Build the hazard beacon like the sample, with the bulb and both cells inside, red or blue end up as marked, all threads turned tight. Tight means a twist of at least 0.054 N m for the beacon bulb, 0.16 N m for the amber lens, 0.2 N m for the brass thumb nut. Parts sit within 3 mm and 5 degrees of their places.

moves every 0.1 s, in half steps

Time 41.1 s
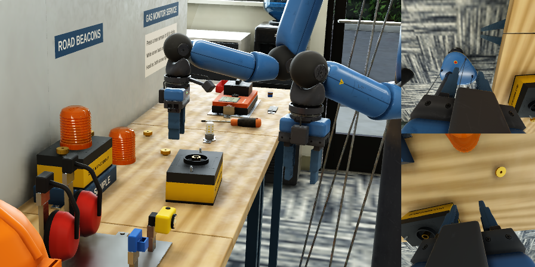C516 R486625679500600499519500598050e559579709 L555619580500600500409500541043e621583619

R463516610502504501497
R463518610502504501500
R462518612502504501500
R462518612
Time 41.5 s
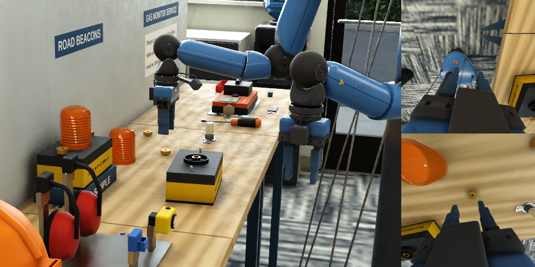C516 R478629704500600500521500598047e557579715 L555619580500600500409500541043e621583619

R462516612502504501500
R462516612
R462516612500504500500
R462518612500504500500
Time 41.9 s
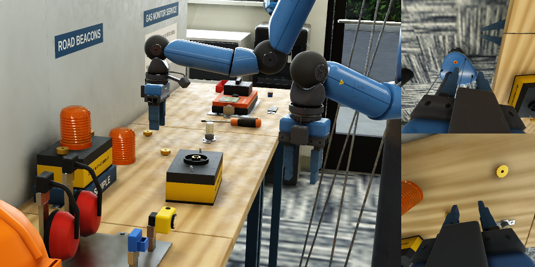C516 R470633729501600499524501597047e550577721 L555619580500600500409500541043e621583619

R462516608502504501500
R464514602502504501500
R472512586
R479508558502502501500
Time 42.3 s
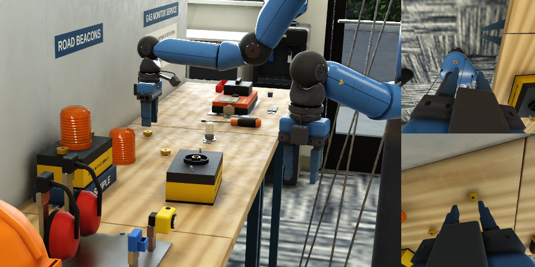C516 R463636750501600499526501596047e541572729 L555619580500600500409500541043e621583619

R488504532
R495500511
R499498502
hold
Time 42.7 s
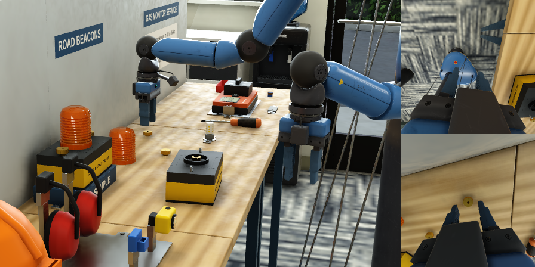C516 R462637753500600500527500596047e539571731 L555619580500600500409500541043e621583619

hold
R500522500500500500496
R500540500
R500542500
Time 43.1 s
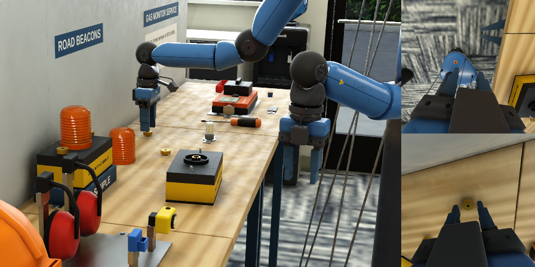C516 R462641753501600500527500596042e538571731 L555619580500600500409500541043e621583619

R500534500
R500520500
hold
hold
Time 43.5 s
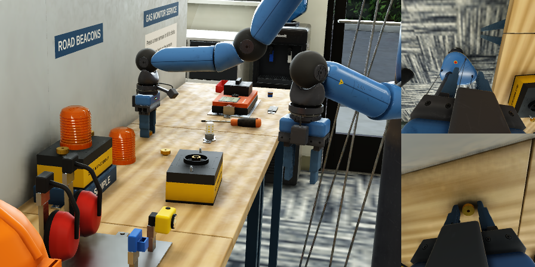C516 R462646753500600500527500596043e537570732 L555619580500600500409500541043e621583619

R503498499500500500460
R503500499500500500460
R500500500500500500460
hold
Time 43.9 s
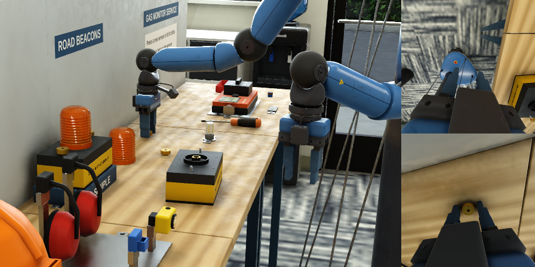C516 R462646752500600500527500596039e537570731 L555619580500600500409500541043e621583619

hold
R500498500500500500468
hold
hold
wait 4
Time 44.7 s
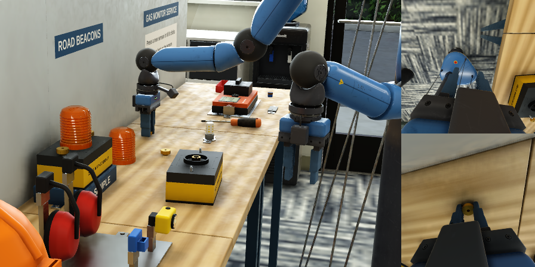C516 R462646753500600500527500596025e537570732 L555619580500600500409500541043e621583619

R500480500
R502460496499498502500
R505460483500484500500
R511468464500468500500
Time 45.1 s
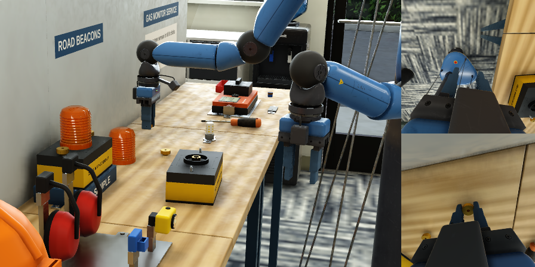C516 R463639750500600500518500598025e539572730 L555619580500600500409500541043e621583619

R517474440500450500500
R522478420500432500500
R523480406501420498500
R526478400501414498500
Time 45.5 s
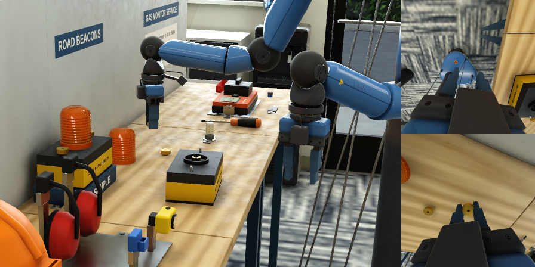C516 R467635734500600501473499596025e546575724 L555619580500600500409500541043e621583619

R527478398498412499500
R528478399498412499500
R527476396498410499500
R527476396498410499500
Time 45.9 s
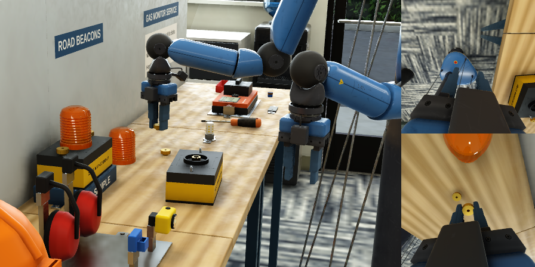C516 R474629709500600500413500550025e552578717 L555619580500600500409500541043e621583619

R527478396500410500500
R527478396500410500500
R527476398498412499500
R527476398498412499500
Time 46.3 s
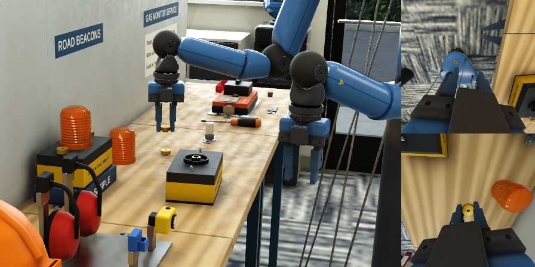C516 R479624689500600500400500492025e555578711 L555619580500600500409500541043e621583619

R527478396500410500500
R526478396500410500500
R527476398498410499500
R527476398498410499500
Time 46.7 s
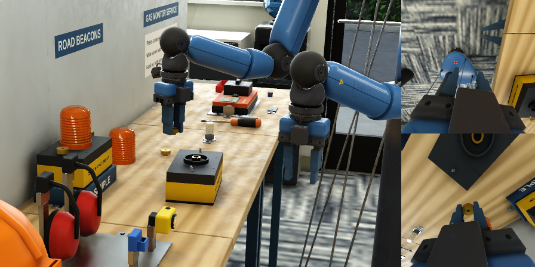C516 R485619665500600500429500430025e554577703 L555619580500600500409500541043e621583619

R527476396500412500500
R527476396500412500500
R527476398498410499500
R527476398498412499500
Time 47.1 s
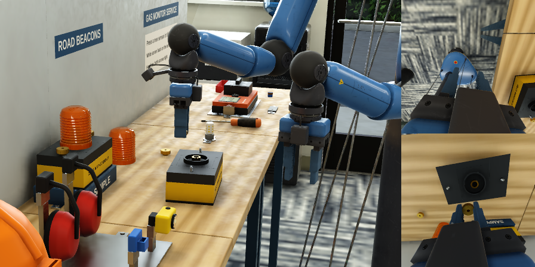C516 R491614642500600500490500401025e551573693 L555619580500600500409500541043e621583619

R526478400500414500500
R525478406500418500500
R521482422498430499500
R515490439498446499500
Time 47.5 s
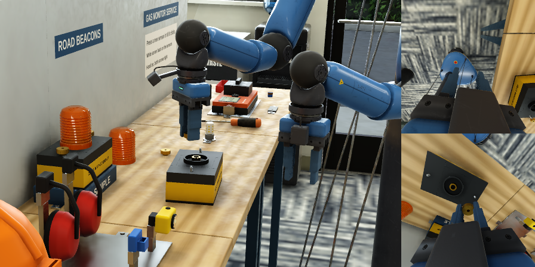C516 R497610620500600500553500415025e548567681 L555619580500600500409500541043e621583619

R510512463500466500500
R505534483500484500500
R502540494
R500532500
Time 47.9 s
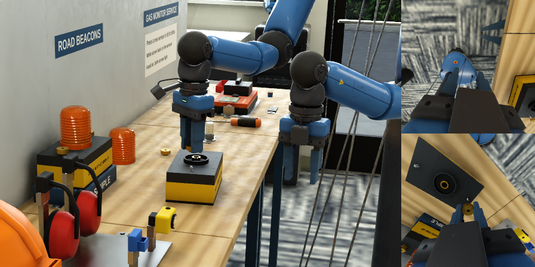C516 R498616616500600501563500422025e548565678 L555619580500600500409500541043e621583619

R499518502
hold
hold
hold
R500514500
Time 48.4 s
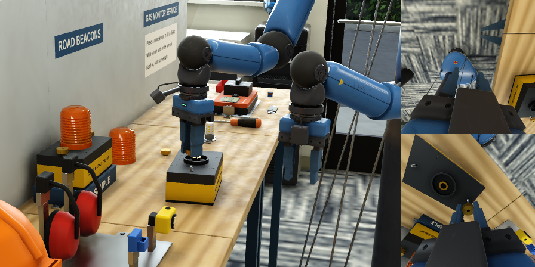C516 R498618617500600500562500422025e548566678 L555619580500600500409500541043e621583619

R500530500
R500528500
R500520500
R500516500
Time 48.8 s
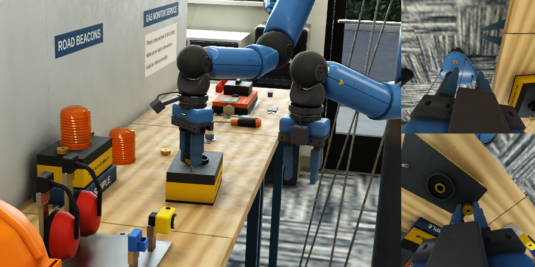C516 R498624617500600500562500422025e548566678 L555619580500600500409500541043e621583619

R502514501
R500510500
R500510500
R500506500
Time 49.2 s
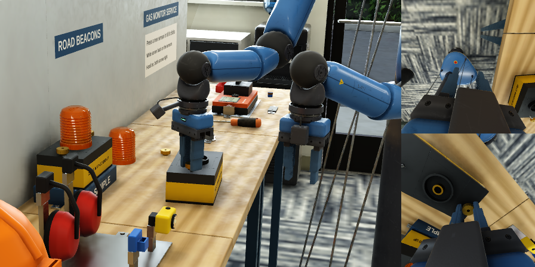C516 R498627617500600500562500422025e548566678 L555619580500600500409500541043e621583619

hold
hold
R500502500500546500500
R500502500500592500500
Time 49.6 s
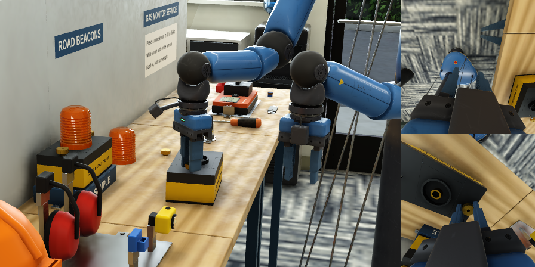C516 R498627617500600500551500414025e548566678 L555619580500600500409500541043e621583619

R500502500500608500500
R500502500500610500500
R500502500500610500500
R500502500500610500500
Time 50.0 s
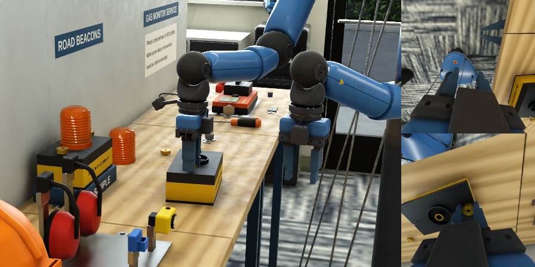C516 R498627617500600500462500408025e548566678 L555619580500600500409500541043e621583619

R500502500500610500500
R500502500500610500500
R500502500500610500500
R502502501500612500500
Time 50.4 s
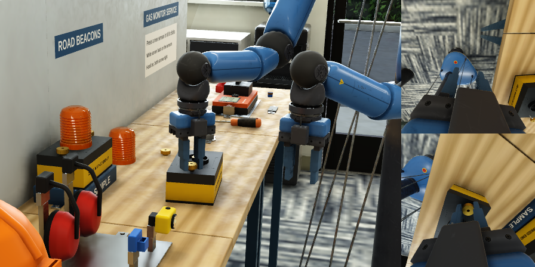C516 R498627617500600500410500456025e548566678 L555619580500600500409500541043e621583619

R502502501500612500500
R502502501500610500500
R502502501500610500500
R500502500500610500500
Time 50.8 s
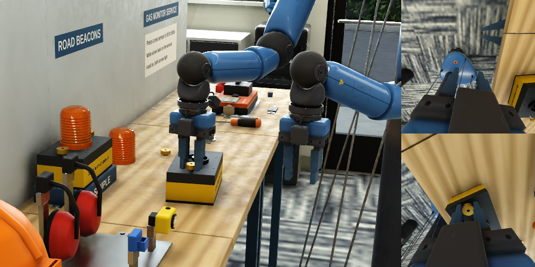C516 R498627617500600500412500548025e548566679 L555619580500600500409500541043e621583619

R500502500500608500500
R500502500500608500500
R500502500500610500500
R500502500500610500500
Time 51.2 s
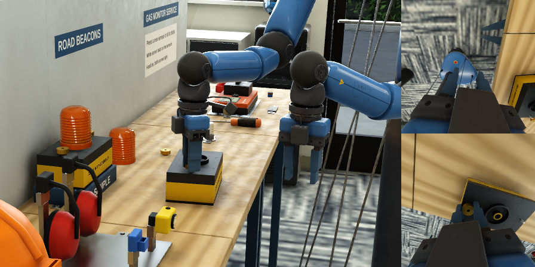C516 R498627617500600500477500597025e548566679 L555619580500600500409500541043e621583619

R500502500500610500500
R500502500500608500500
R500502500500608500500
R500502500500610500500
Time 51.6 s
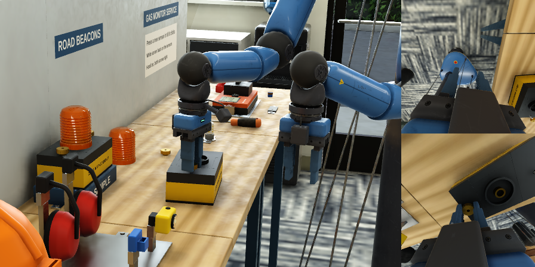C516 R498627617500600500556500583025e548566679 L555619580500600500409500541043e621583619

R500502500500610500500
R500502500500608500500
R500502500500608500500
R500502500500610500500
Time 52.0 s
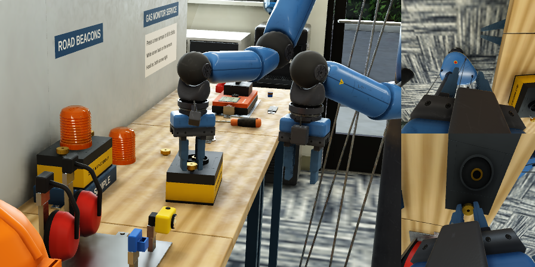C516 R498627617500600500597500524025e548566678 L555619580500600500409500541043e621583619

R500502500500610500500
R500502500500602500510
R500502500500562500509
hold
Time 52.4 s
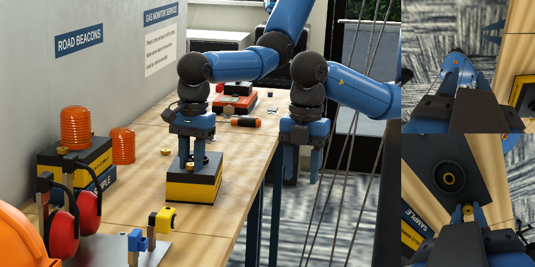C516 R498627617500600500590500456025e548566678 L555619580500600500409500541043e621583619

R500502500500504500500
hold
hold
R500498500500492500500
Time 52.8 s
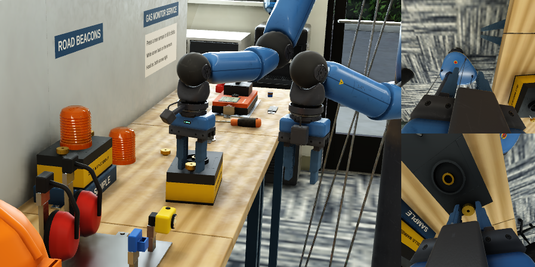C516 R498627616500600500590500456034e548566678 L555619580500600500409500541043e621583619

R500498500500456500500
R500498500500418500500
R500498500500400500500
R502498501500398500500
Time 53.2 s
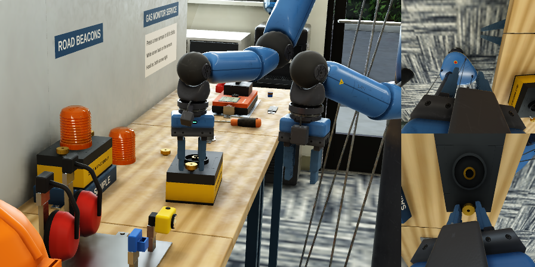C516 R498627616500600500599500516034e548566678 L555619580500600500409500541043e621583619

R502500501500400500500
R500500500500400500500
R500500500500398500500
R500498500500398500500
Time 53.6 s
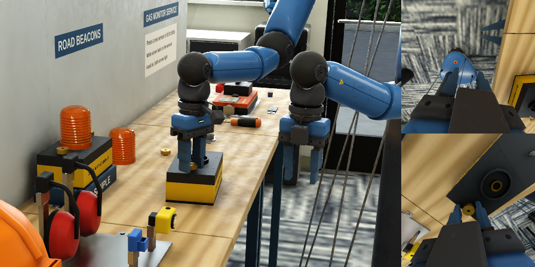C516 R498627616500600500559500580034e548566678 L555619580500600500409500541043e621583619

R500498500500398500500
R500500500501398498500
R501500503501398498500
R499498502500398500500
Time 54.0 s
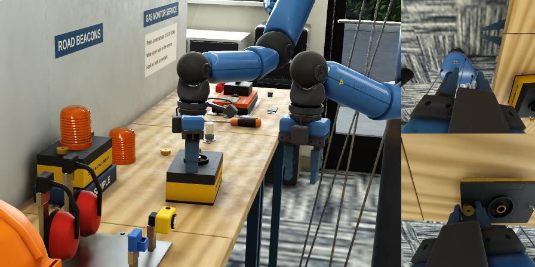C516 R498627617500600500486500599034e548566678 L555619580500600500409500541043e621583619

R500498500500400500500
R500498500500398500500
R500500500500398500500
R500500500500400500500
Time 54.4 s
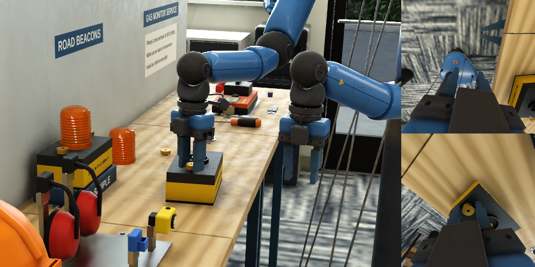C516 R498627617500600500427500568034e548566678 L555619580500600500409500541043e621583619

R500498500500398500500
R500498500500398500500
R502500501500400500500
R502500501500398500500
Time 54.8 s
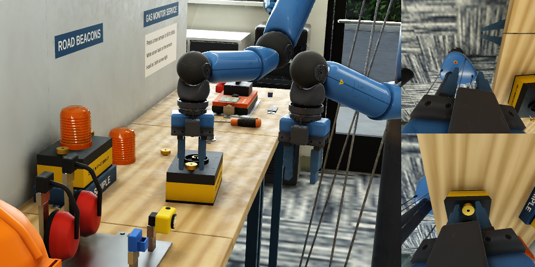C516 R498627617500600500401500487034e548566678 L555619580500600500409500541043e621583619

R500498500500398500500
R500498500500398500500
R500498500500398500500
R500500500500400500500
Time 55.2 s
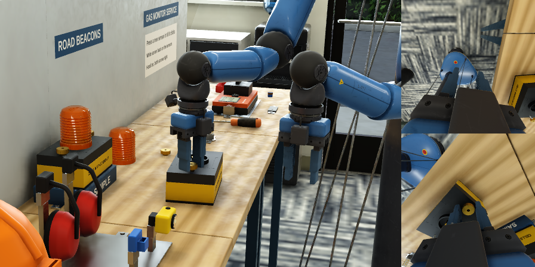C516 R498626617500600500438500421034e548566678 L555619580500600500409500541043e621583619

R500500500500400500500
R500498500500406500500
R500498500500442500500
R500500500500480500500
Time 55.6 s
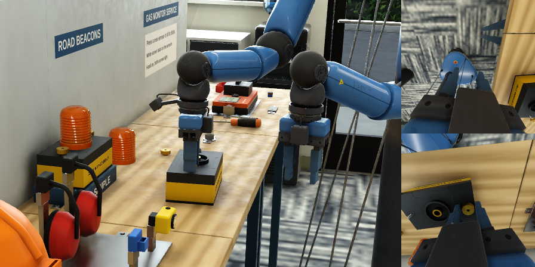C516 R498626617500600500488501401034e548566678 L555619580500600500409500541043e621583619

hold
R502498501500500500465
hold
R500500500
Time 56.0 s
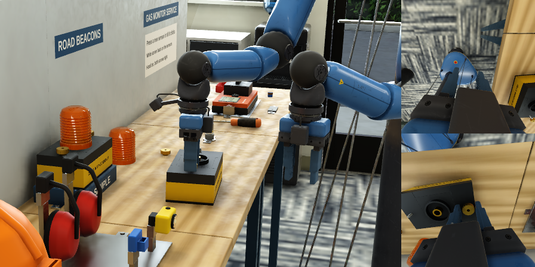C516 R498626617500600501489501401034e548566678 L555619580500600500409500541043e621583619

hold
hold
hold
hold
hold
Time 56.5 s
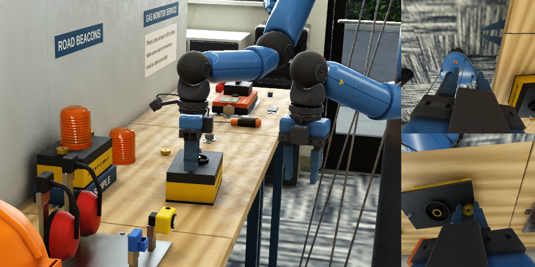C516 R498626617500600501489501401026e548566678 L555619580500600500409500541043e621583619

R500500500500544500500
R500500500499586502500
R500500500499600502500
R500500500500600500500
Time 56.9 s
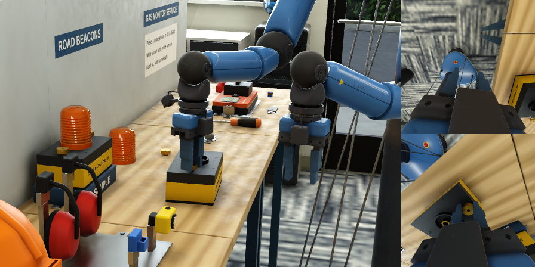C516 R498626617500600500434500425026e548566678 L555619580500600500409500541043e621583619

R498500499498602499500
R498500499500602500500
R498500499500602500500
R498500499500602500500
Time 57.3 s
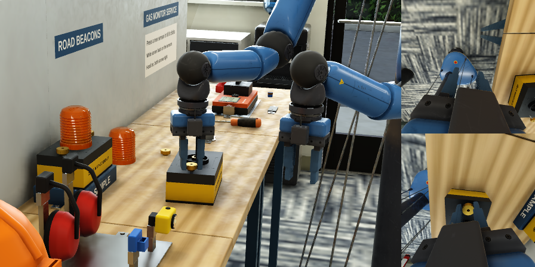C516 R498627617500600500400500493026e548566678 L555619580500600500409500541043e621583619

R498500499500602500500
R498500499499602502500
R497500501500602500500
R497500501500602500500
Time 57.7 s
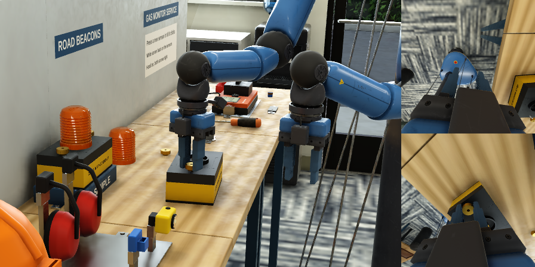C516 R498627617500600500424500566026e548566678 L555619580500600500409500541043e621583619

R497500501500600500500
R497500501500602500500
R497500501500602500500
R497500501500602500500
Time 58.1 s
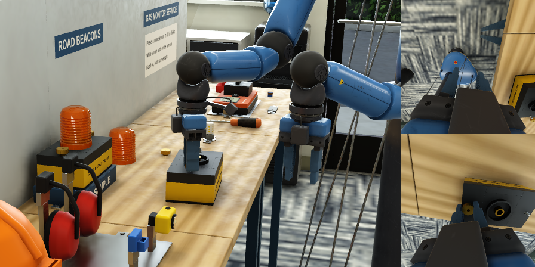C516 R498627617501600500492500600025e548566678 L555619580500600500409500541043e621583619

R497500501502602501500
R497500501502602501500
R499500502500602500500
R499500502500602500500
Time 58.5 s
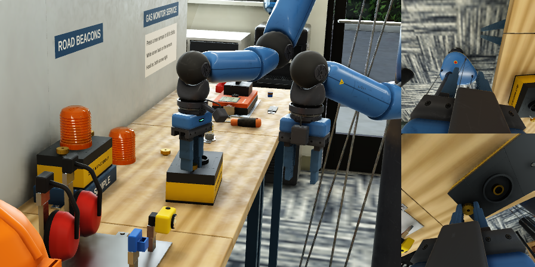C516 R498627617501600500564500577025e548566679 L555619580500600500409500541043e621583619

R499500502502602501500
R499500502502602501500
R499500502500600500500
R499500502500600500500
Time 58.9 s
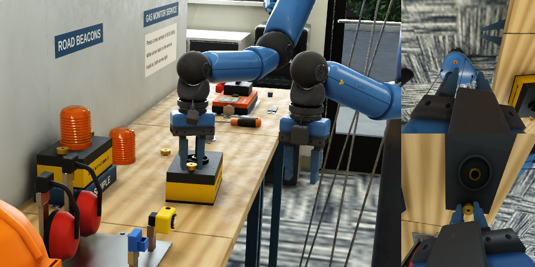C516 R498627617500600500598500520025e548566679 L555619580500600500409500541043e621583619

R499500502500602500500
R499500502500596500510
R499500502500560500509
hold
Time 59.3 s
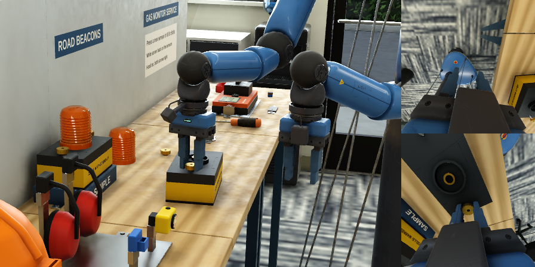C516 R498627617500600500590500456032e548566679 L555619580500600500409500541043e621583619

hold
R502500501500492500500
R502498501500456500500
R502498501500418500500
